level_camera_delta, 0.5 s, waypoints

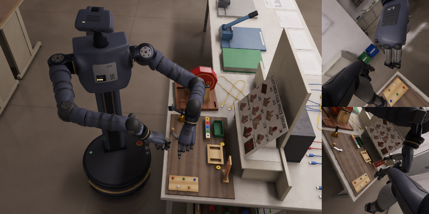R 3 1234 888, 6 98 -18, 94 0 34, 78, tips 15 0 124, 24 93 125, 6 93 125, -10 40 66, -21 39 60. L 126 1229 893, 0 100 0, 29 0 96, 62, tips 15 6 124, 15 -97 126, 6 -44 74, -10 -41 65, -22 -39 59. Base. Camera 1535, 1 73 69, 100 -2 0

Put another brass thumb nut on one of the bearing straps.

R500500500500500500501t500500501i500500500m500500499r500500499l500500499 L527521514500465500467t500475500i500519499m500500500r500500499l501500499 B500500500
